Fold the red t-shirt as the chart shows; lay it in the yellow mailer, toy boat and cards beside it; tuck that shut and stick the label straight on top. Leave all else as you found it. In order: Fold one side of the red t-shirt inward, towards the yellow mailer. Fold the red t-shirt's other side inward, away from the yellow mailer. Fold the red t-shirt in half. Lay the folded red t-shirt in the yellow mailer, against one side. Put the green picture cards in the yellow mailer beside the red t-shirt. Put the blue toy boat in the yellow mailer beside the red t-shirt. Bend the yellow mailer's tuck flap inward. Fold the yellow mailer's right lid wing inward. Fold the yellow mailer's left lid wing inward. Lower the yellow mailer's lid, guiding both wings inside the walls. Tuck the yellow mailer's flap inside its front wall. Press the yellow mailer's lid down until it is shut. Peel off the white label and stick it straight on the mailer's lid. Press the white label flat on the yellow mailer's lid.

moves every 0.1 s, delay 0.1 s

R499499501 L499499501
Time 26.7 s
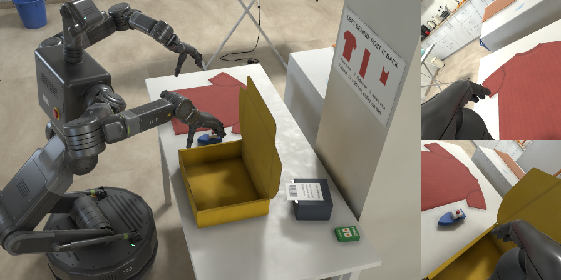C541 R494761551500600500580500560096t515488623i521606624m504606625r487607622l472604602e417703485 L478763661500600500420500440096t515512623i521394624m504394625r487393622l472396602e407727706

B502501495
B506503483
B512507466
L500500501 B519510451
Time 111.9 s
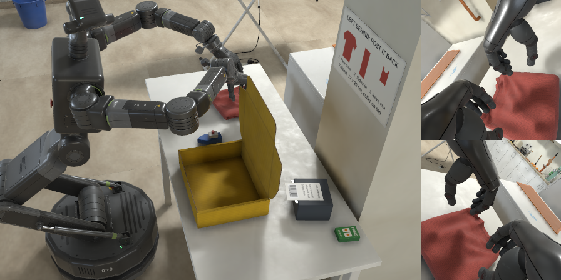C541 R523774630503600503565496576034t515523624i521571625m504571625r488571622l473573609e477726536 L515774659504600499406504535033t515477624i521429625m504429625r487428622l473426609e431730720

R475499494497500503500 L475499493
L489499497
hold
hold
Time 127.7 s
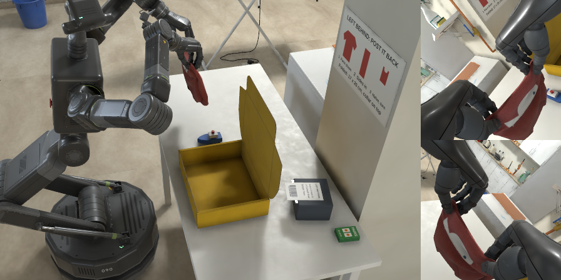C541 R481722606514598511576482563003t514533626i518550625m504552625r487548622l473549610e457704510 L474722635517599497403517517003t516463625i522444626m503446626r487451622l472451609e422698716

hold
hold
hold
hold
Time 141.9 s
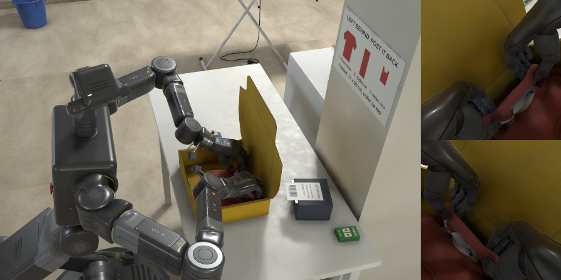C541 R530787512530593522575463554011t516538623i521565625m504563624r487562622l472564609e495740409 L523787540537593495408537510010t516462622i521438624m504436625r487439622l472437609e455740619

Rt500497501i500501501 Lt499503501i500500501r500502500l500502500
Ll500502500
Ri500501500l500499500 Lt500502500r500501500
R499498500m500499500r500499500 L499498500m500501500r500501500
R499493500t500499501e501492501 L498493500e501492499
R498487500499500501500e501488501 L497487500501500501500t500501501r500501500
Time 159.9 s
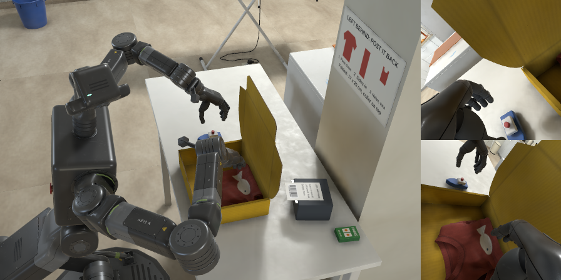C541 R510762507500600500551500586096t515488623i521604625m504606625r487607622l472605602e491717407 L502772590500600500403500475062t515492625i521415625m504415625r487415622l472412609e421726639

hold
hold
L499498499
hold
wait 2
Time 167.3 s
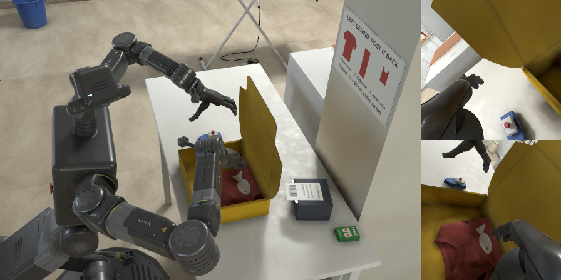C541 R510762507500600500551500586096t515488623i521604625m504606625r487607622l472605602e490717406 L503772590500600500403500475096t515536606i521370607m504370609r487369604l469376584e420726639

R511496456500516500500t500507501i500496500 L480490482500517499500
R510496456500516500500i500501499m500494500r500496500 L481490480500518499500
R512497457500516500500i500503498r500496500 L483491481500518500500
R514498460500515500500i500504498e476506476 L486493481500518501500
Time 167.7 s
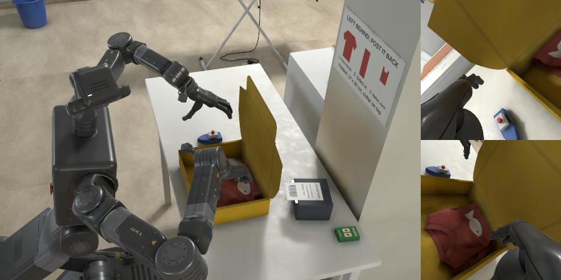C541 R514761490500600500568500573086t515496624i521595627m504599625r487601622l472601604e480721394 L496768583501600500400501498096t515536606i521370607m504370609r487369604l469376584e416727640

R514499466500513500500t500503500i500507498l500504498 L490494482500518500500
R512499472500510500500t500509501i500504499m500498500l500503498 L494494482499518500500
R510499477499508500500t500499500i500504498m500499500l500499501 L498496480499518500500
R510499478499507500500t500497500 L501496478500519500500
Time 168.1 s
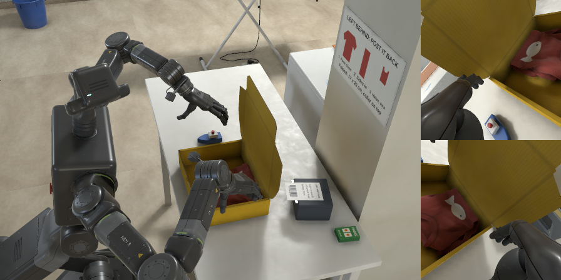C541 R519761478500600501578500562083t515499624i521597627m504597625r487598622l472604603e475723389 L492766577501600500402501520096t515536606i521370607m504370609r487369604l469376584e415726640

R510500479500507500500 L503496474500519500500
R511500480500507500500l501498501 L504495471500519500500e521492493
R511500480500507500500m500501500l501497502 L505495469500519500500
R511500481500507500500 L506495469500518500500
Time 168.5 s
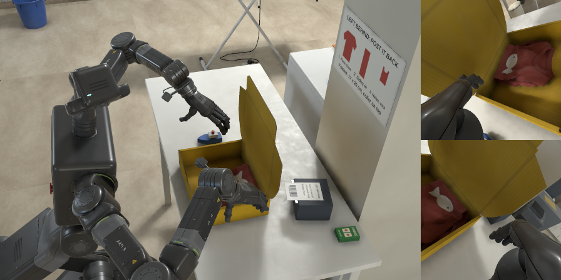C541 R524761469499600500585500553084t515497624i520595627m504596625r487598622l472600604e470726385 L494765565500600500412500547096t515536606i521370607m504370609r487369604l469376584e424724637

R511500482500507500500t500506501i501505499m500499501 L506497468500518500500
R512500483500507500500t500514501i500502499m500496500 L506498468500519500500
R512500485499507499500t501521501i500497500m500494500 L506499470499519500500
R513500486499507499500i500494501 L507499471499518499500
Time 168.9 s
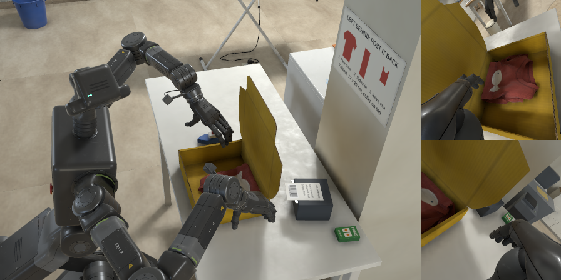C541 R529761462499600501589500545076t515505625i521597627m504594625r487598622l473596606e468727383 L496764552500600501427499568096t515536606i521370607m504370609r487369604l469376584e436723632

R515501488500507500500t500488499i500501499m500504500 L508501470500517499500
R519501488500506500500m500505500 L510503467500516500500e532499479
R523502490500505500500e506497504 L512505464500515500500
R526502491500505499500e509496506 L514507462500514500500
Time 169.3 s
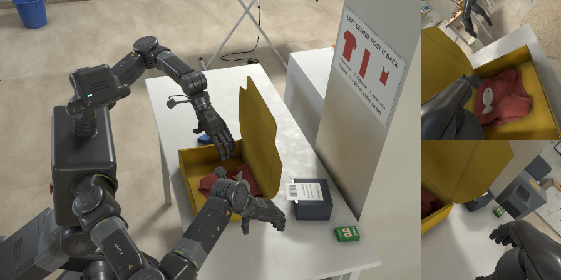C541 R536762457499600500593500537081t515500625i521596626m504596625r487598622l473596606e469727384 L500765540500600500445500583096t515536606i521370607m504370609r487369604l469376584e448723624

R528502493500505499500e511494508 L515509461500514500500
R529502495500505500500 L516512462500514500500
R531501498500506500500 L515513465501515500500
R531502500500506500500 L512515469501516500500
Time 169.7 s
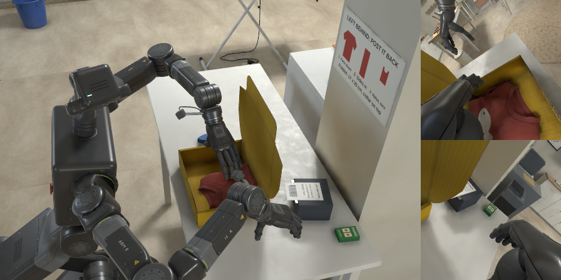C541 R548764454499600501595501530085t515497625i521597626m504597625r487598622l473596606e474725388 L507769524500600501462499593096t515536606i521370607m504370609r487369604l469376584e461726612

R528502502499505499500 L508516478500511500500
R523502504499504499500 L504516488500505499500
R520501507500503499500 L501517495
R519501508500503499500 L499519498
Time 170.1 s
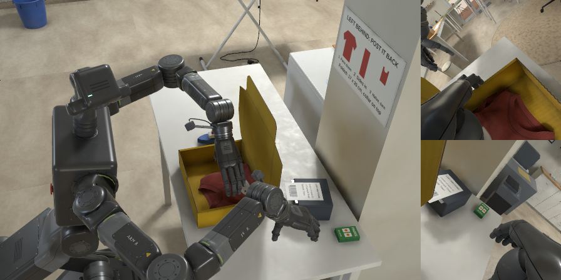C541 R559765454499600500597501524085t515497625i521597626m504597625r487598622l473596606e481724393 L510776516500600502475498597096t515536606i521370607m504370609r487369604l469376584e466731606

R519502508 L499521500499500500500
R520502509500502500500 L499521501
R520502509500503500500e515496517 L499521501e501509500
R518501509e513496516 L499519500
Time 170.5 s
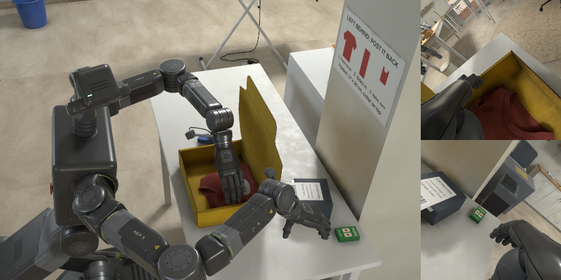C541 R567766457499600500598501521085t515497625i521597626m504597625r487598622l473596606e486724399 L510785516500600501475498597096t515536606i521370607m504370609r487369604l469376584e466736606

R511500506500502499500 L499512500
L499504500
hold
hold
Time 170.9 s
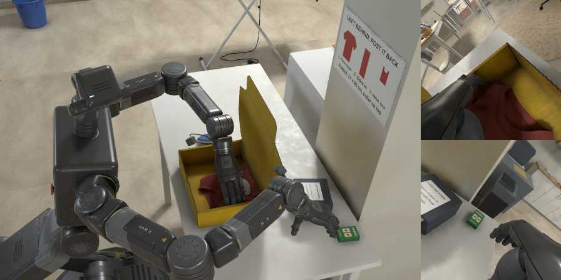C541 R572767459499600500598500518085t515497625i521597626m504597625r487598622l473596606e488723402 L510789516500600501475499597096t515536606i521370607m504370609r487369604l469376584e467737606

hold
hold
hold
R498499502 L499499503
hold
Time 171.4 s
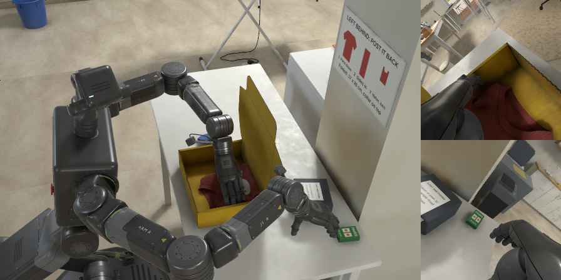C541 R572767459500600500598500518085t515497625i521597626m504597625r487598622l473596606e488723402 L510789516500600501475499597096t515536606i521370607m504370609r487369604l469376584e467737606

hold
R499498501
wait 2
L499500501
L498502501
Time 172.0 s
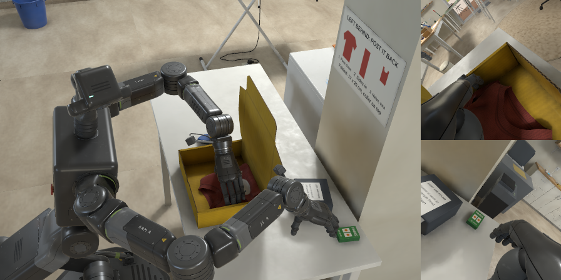C541 R571767460500600500598500518085t515497625i521597626m504597625r487598622l473596606e488723402 L510789516500600501475499597096t515536606i521370607m504370609r487369604l469376584e466737606

L498504500
L498505500
L499506500501500500500
L499506501
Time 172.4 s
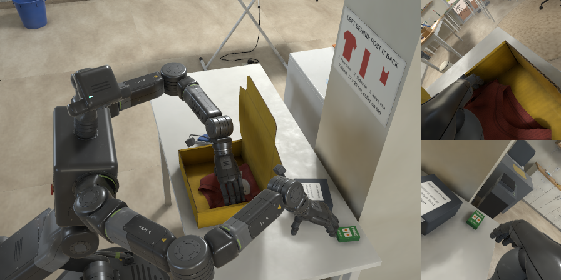C541 R571767460500600500598500518085t515497625i521597626m504597625r487598622l473596606e488723402 L510791516500600502475498597096t515536606i521370607m504370609r487369604l469376584e466738606

L499505500
L499504500
L499505500
L499505501
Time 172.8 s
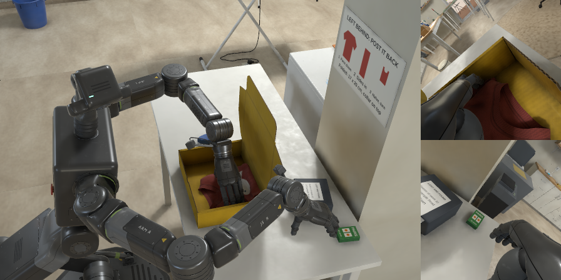C541 R571767460500600500598500518085t515497625i521597626m504597625r487598622l473596606e488723402 L510794516500600503475497597096t515536606i521370607m504370609r487369604l469376584e467740606

L499505501
L499505501
L498506500
L498505500
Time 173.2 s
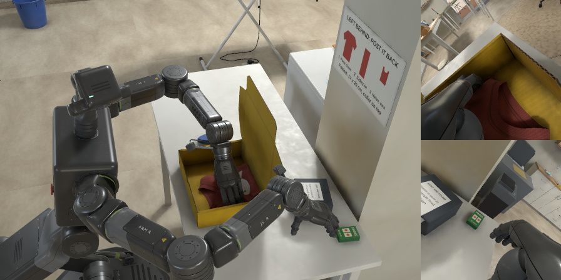C541 R571767460500600500598500518085t515497625i521597626m504597625r487598622l473596606e488723402 L510796516500600502475498597096t515536606i521370607m504370609r487369604l469376584e467741606

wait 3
Lt501500501
hold
hold
L499500501
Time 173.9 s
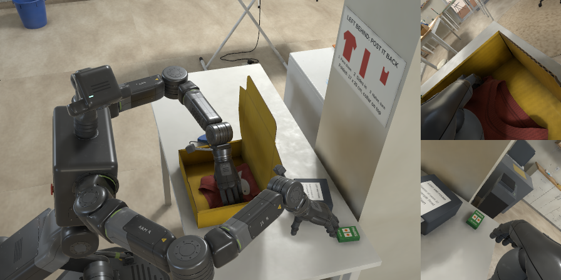C541 R571767460500600500598500518085t515497625i521597626m504597625r487598622l473596606e488723402 L510797516500600503475497597096t515537606i521370607m504369608r487369604l469376584e467741605

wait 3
Lt501500500
hold
hold
L499499501t500495504i500504504m500505504r500506504l502504505
L499498502t500490509i500510509m500511509r500511509l502509510
L498498504500499500500t500488510i500512510m500513510r500513510l502511511
L498498504t500489508i500513509m500514509r500511509l501511510
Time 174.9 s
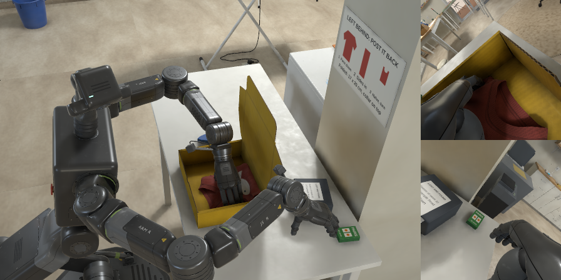C541 R571767460500600500598500518085t515497625i521597626m504597625r487598622l473596606e488723402 L510796517500600503475497597096t515532611i521378614m504375615r487378612l471384593e466741606

L498500505t500489506i500508505m500514508r500511507l501505504
L498500505t500491505i500507504m500508504r500505503l500504503
L497500505t500492505i500506504m500508504r500505503
L497500505t500492505m500508504
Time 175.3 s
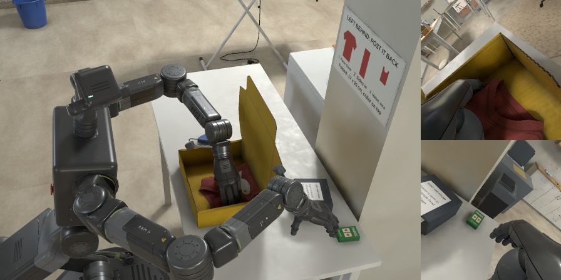C541 R571767460500600500598500518085t515497625i521597626m504597625r487598622l473596606e488723402 L510795518500600502474498597096t515525616i521386620m504382620r487387618l472392600e466741607

L497500504t500492505i500502501m500504501r500503502l499500500
L498500504t500489504i500510504m500509503r500507503l500504502
L498499504t500478506i500517506m500515504r500508502l500505503
L498499505t500479505m500513504r500508502l500504502
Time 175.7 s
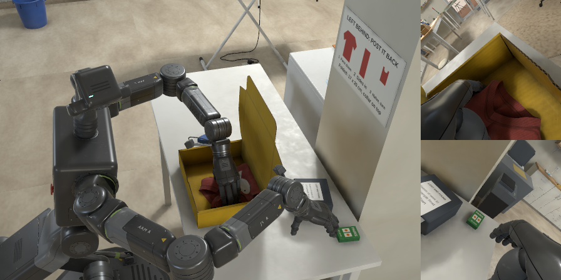C541 R571767460500600500598500518085t515497625i521597626m504597625r487598622l473596606e488723402 L509794519500600503474497597096t515517620i521394624m504389623r488393621l473398604e465740608

L497500505t500488503i500509503m500508503
L497501505i500505502m500505502r500506500l499502501
L497501504t500501500i500502500m500503501r500505500
L496500502t501503499i500501500m500502500r500504500
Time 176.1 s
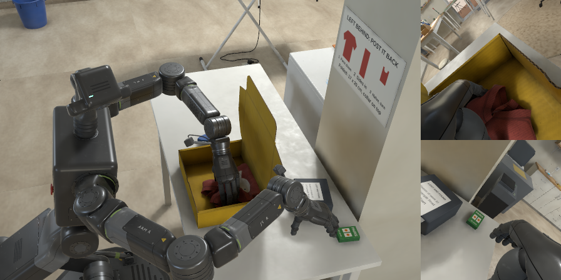C541 R571767460500600500598500518085t515497625i521597626m504597625r487598622l473596606e488723402 L509794521500600503474498597092t514507623i521402627m504397625r488401622l473403606e464740609

L495500501t501505499i500499499m500501500
L494500500t501505499i500496499
L494500500t500504499m500499500l500498499
L494500499t500503499
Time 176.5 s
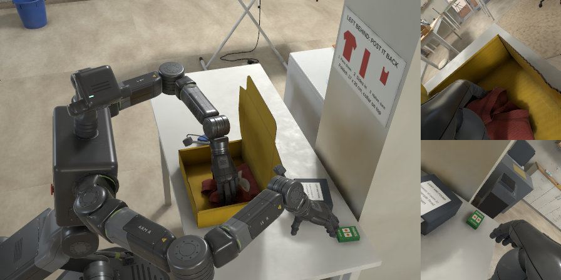C541 R571767460500600500598500518085t515497625i521597626m504597625r487598622l473596606e488723402 L508794521500600503474497597096t515512622i520403627m504398625r488402622l472404607e464740610

L495500499t500503499i501497499
hold
hold
Li501497499
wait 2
Lt500501500i501496499m500499500r500499500l499497499
L499500499t500504499i501490497m500494498r500492498l499491495
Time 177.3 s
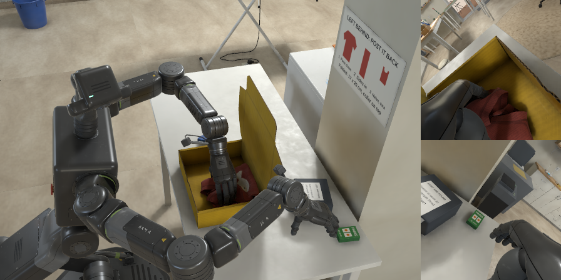C541 R571767460500600500598500518085t515497625i521597626m504597625r487598622l473596606e488723402 L506794520500600503474498597096t515516621i520402627m504397625r488402622l473404606e464740610

L499501498t500507497i500485494m500487495r500483494l500487492
L499501497t500508495i500485492m500486493r500483494l500486491
L500501497i500486491m500488493r500487494
L500500498t499503498m500495497r500493497l500493494
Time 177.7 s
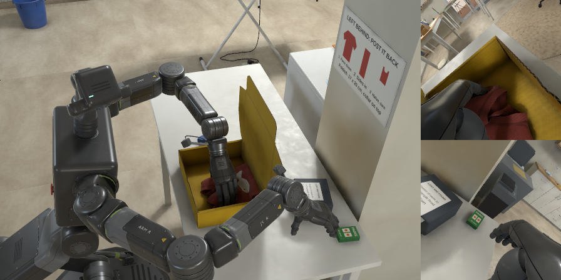C541 R571767460500600500598500518085t515497625i521597626m504597625r487598622l473596606e488723402 L506794519500600503474497597096t515523617i521388621m504384620r488385616l472389598e464740609

L500500498t500501499i500495496
L499500498i500499500
L499500498i500501501
L499500499
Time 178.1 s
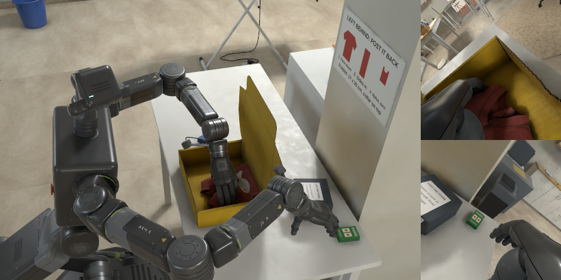C541 R571767460500600500598500518085t515497625i521597626m504597625r487598622l473596606e488723402 L507795518500600503474497597096t515525616i521380616m504381618r488380614l473387596e465740608

hold
hold
hold
L499493500
L499488500
